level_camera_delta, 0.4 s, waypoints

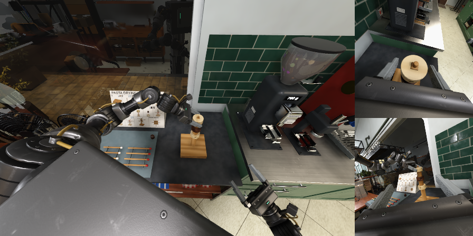R 267 518 145, -52 -24 82, 85 0 53, 110. L 117 498 428, 82 58 0, 0 0 -100, 78. Base. Camera 1610, 0 75 66, 100 0 0

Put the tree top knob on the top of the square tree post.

R501501500 L480495500 B500500499
